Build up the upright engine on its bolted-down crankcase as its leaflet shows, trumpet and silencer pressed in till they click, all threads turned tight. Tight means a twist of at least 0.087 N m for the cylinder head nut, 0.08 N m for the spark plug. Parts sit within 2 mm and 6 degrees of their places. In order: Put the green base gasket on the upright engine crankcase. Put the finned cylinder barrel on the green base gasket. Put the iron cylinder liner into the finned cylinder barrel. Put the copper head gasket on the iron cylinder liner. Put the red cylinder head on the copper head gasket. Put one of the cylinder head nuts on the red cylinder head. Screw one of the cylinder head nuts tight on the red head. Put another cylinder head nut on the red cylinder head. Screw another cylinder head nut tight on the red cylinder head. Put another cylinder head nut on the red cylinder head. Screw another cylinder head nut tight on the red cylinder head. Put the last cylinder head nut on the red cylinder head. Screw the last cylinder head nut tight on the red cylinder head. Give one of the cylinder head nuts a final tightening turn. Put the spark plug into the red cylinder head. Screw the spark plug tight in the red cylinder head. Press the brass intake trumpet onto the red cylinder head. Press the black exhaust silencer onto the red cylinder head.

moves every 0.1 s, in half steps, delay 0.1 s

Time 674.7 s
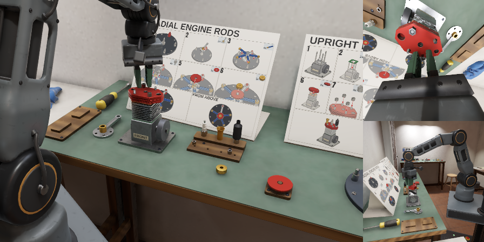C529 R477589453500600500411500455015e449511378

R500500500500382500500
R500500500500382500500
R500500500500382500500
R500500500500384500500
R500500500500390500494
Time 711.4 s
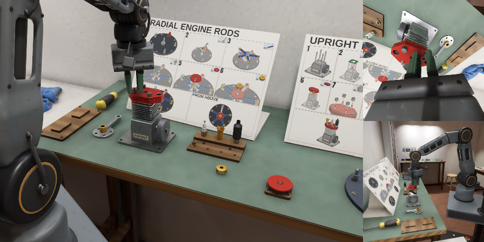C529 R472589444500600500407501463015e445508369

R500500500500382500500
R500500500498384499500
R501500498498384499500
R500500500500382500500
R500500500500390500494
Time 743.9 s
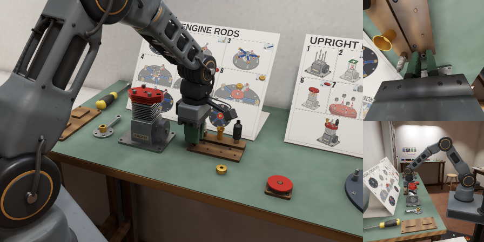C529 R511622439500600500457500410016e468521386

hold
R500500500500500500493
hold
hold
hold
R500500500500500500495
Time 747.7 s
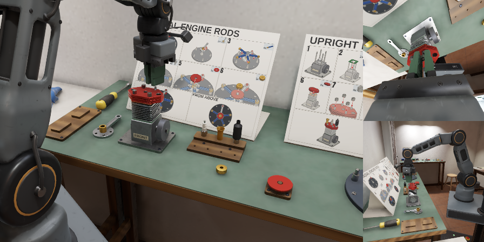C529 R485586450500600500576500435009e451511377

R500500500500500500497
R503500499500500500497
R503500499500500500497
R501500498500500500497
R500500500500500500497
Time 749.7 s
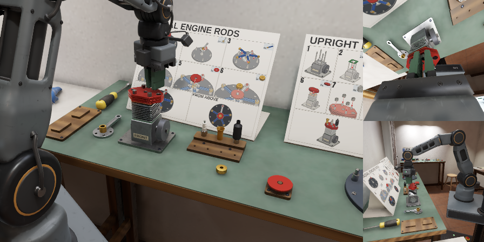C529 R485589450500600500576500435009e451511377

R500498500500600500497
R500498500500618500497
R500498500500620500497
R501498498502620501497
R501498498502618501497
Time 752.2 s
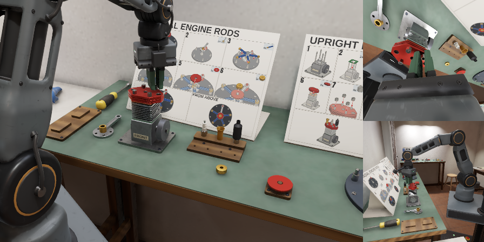C529 R485589450500600499599500512009e451511378

R500498500500570500500
hold
hold
R500500500500492500500
R500500500500454500500
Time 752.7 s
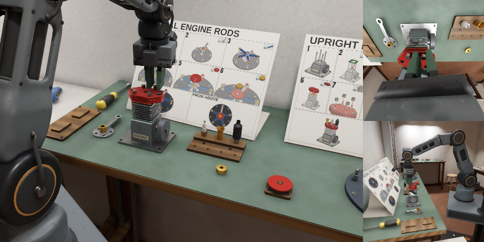C529 R485589450500600499599500483015e451511377

R501500498500410500500
R501500498500390500500
R500500500500388500500
R500500500500386500500
R500500500500386500500
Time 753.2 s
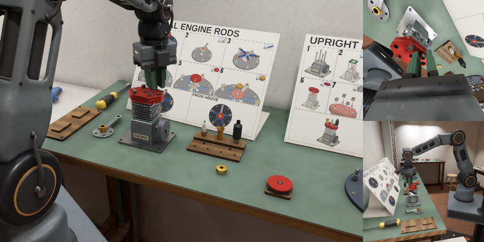C529 R485589450500600499578500562015e451511377

R500500500500386500500
R500500500498386499500
R500500500498386499500
R500500500500386500500
R500500500500388500500
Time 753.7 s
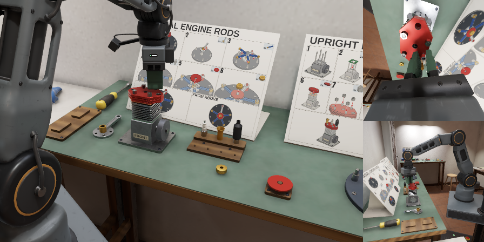C529 R485589450501600500484501599015e451511377

R500500500500388500500
R500500500498386499500
R500500500498386499500
R500500500500386500500
R500500500500386500500
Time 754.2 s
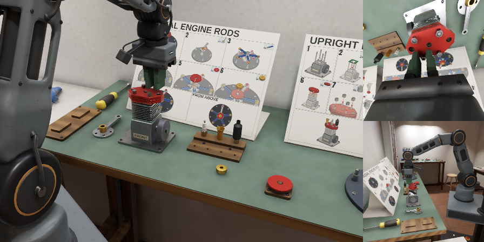C529 R485589450501600500403501525015e451511377

R501498498498386499500
R500498500498386499500
R500500500500388500500
R500500500500388500500
R500500500498386499500
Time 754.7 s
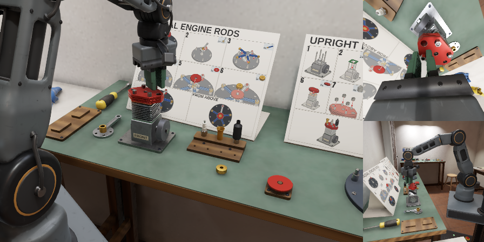C529 R485589450500600501423501436015e451511377

R500500500498386499500
R500500500500388500500
R500500500500396500494
R500500500500434500500
R500500500500474500494
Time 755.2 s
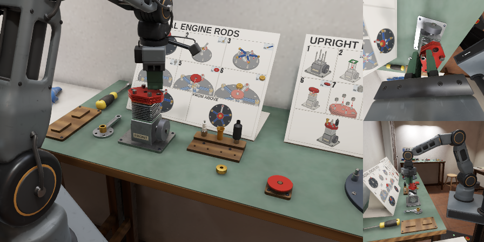C529 R485589450500600501514501401015e451511377

hold
R500500500500500500495
hold
R500500500500508500500
R500500500500548500497
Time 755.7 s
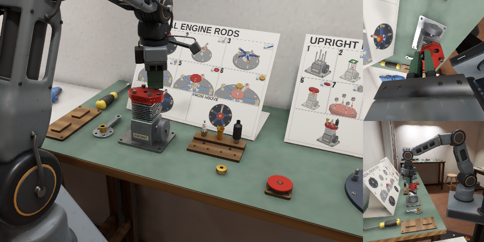C529 R485589450500600501514501401009e451511377

R500500500500590500497
R501500498500610500497
R501500498500612500497
R501500498502612501497
R501500498502614501497
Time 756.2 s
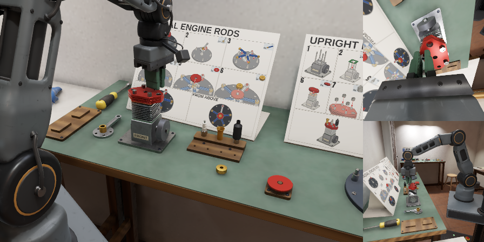C529 R485589450500600500436500423009e451511377

R501500498500614500500
R501500498500614500500
R501500498500614500500
R501500498500614500500
R501500498500614500500
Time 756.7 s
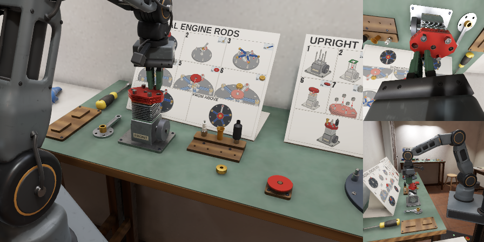C529 R485589451501600500402501518009e451511377

R501500498500614500497
R501500498500614500497
R501500498500614500497
R501500498502612501497
R501500498501614498497
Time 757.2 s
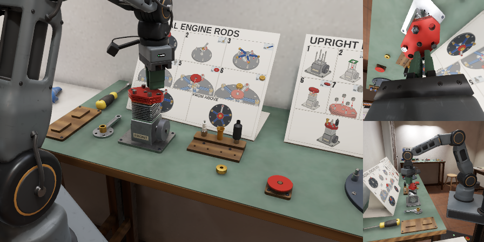C529 R485589450500600499467501595009e451511377

R501500498500614500500
R500500500500614500500
R500500500500614500500
R500500500500614500500
R500500500500612500500
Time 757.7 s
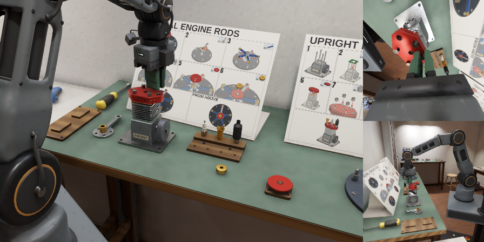C529 R485589450500600499566501575009e451511378

R500500500500614500500
R500500500501612498500
R500500500501606498500
R500500500502566501500
R500500500502524501500
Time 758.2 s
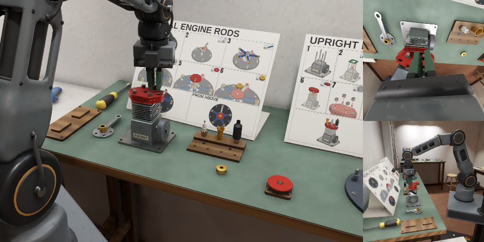C529 R485589450500600499599500486009e451511378

R500500500500504500500
hold
hold
R500500500500500500510
R500500500500500500506
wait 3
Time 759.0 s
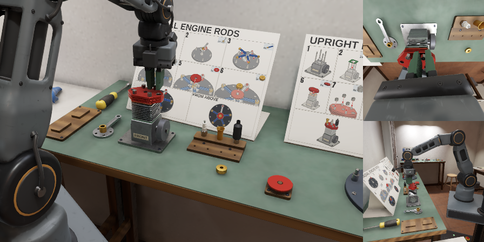C529 R485589450499600500598500481015e451511377

hold
R501500498500492500500
R501500498500452500500
R500500500500408500500
R500498500500386500500
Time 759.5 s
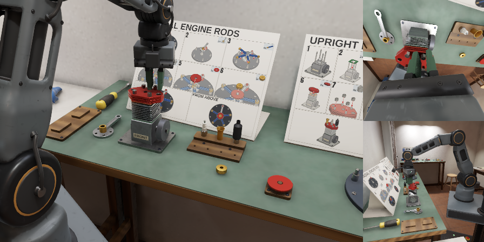C529 R485589450500600500600501505015e451511377

R500498500500382500500
R500500500500382500500
R500500500498382499500
R500500500498384499500
R500500500500382500500
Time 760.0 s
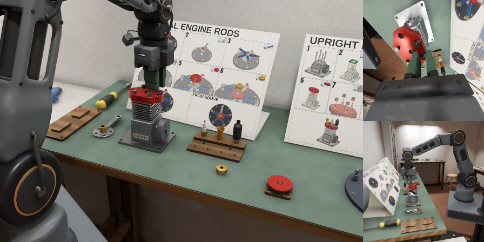C529 R485589450500600499542501591015e451511377

R500500500500382500500
R502500501500382500500
R502500501500382500500
R500500500498382499500
R500500500498384499500
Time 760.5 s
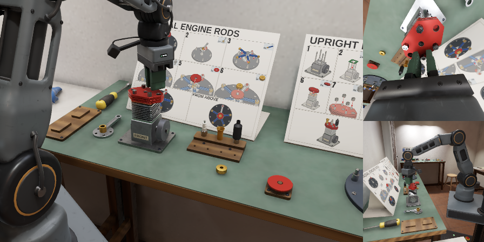C529 R485589450501600500438500579015e451511377

R500500500500384500500
R500500500500382500500
R500498500498382499500
R500500500498382499500
R500500500500384500500
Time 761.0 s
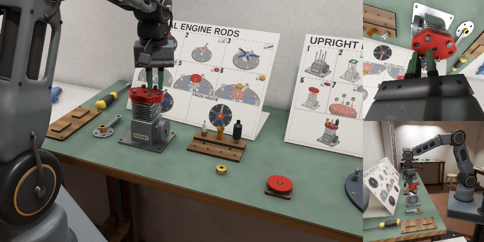C529 R485589450501600500402501482015e451511377

R501500498500384500500
R500500500498384499500
R500500500498382499500
R500500500500382500500
R500500500500382500500
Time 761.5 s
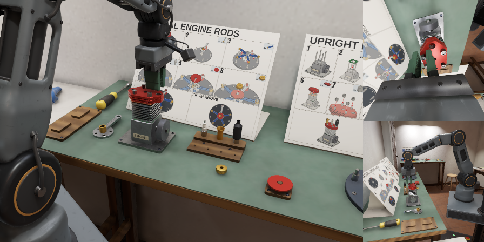C529 R485589450500600500470501405015e451511377

R500500500498390499494
R500500500498430499500
R500500500500474500494
R500500500500496500496
hold
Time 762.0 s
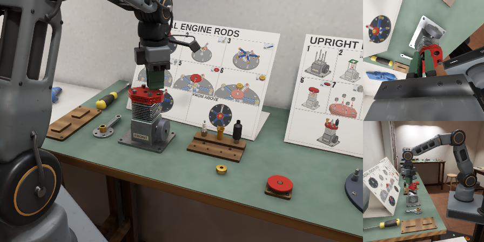C529 R485589450500600500534500406010e451511377

R500500500500502500497
R500500500500510500497
R500500500502548501497
R500500500502592501497
R500500500500612500497
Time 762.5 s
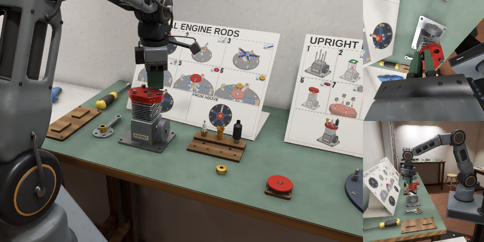C529 R485589450500600501509501400009e451511377

R500500500500616500497
R500500500502618501497
R500500500502618501497
R500500500500618500500
R500500500500618500497
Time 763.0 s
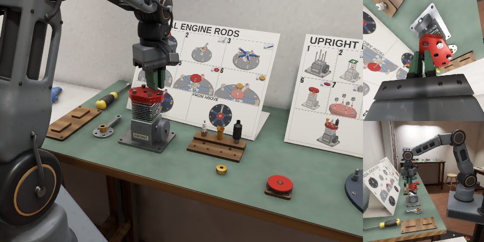C529 R485589450500600500411500455009e451511377

R500500500502618501497
R501500498502616501500
R501500498500618500500
R501500498500618500497
R501500498500616500497
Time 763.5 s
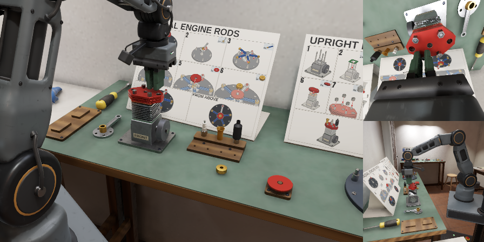C529 R485589450500600500413500549009e451511377

R500500500500616500497
R500500500500618500497
R500500500500618500497
R501500498500618500500
R501500498500618500500
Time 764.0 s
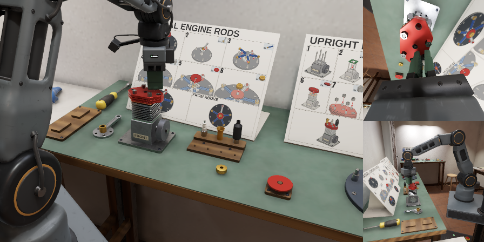C529 R485589450500600499514501599009e451511377

R501500498500616500500
R501500498501616498500
R500500500501618498500
R500500500500618500500
R500500500502616501500
